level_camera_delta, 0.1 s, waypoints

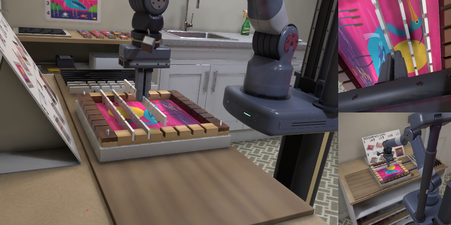R -43 232 750, 0 100 1, -92 0 -40, 4. Base. Camera 329, 3 34 94, 100 -9 0

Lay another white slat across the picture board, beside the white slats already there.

R500524500500500500496 B501500500
